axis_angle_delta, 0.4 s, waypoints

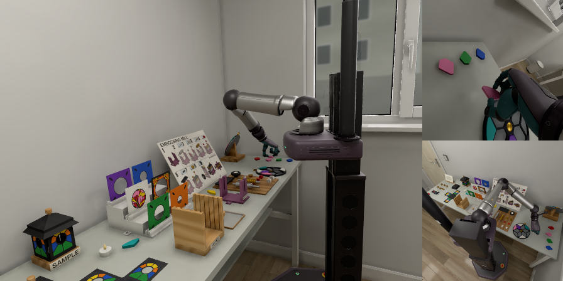R 198 -466 59, 3 -5 -100, -96 -27 -2, 14, tips 17 27 107, 17 66 108, 7 45 63, -10 42 56, -22 42 51. Base. Camera 258 1208 485, 18 -97 -18, -98 -17 -6

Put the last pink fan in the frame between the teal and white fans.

position: -1.9 4.8 0.0; rotation: 0.11 0.05 0.99 31.8; gripper: 0.0; thumb: 0.0 0.4 -0.2; index: 0.1 -0.7 -0.3; middle: 0.0 0.0 0.0; ring: 0.0 0.0 0.0; little: 0.1 -0.1 0.1
base: 0.0 0.0 0.0
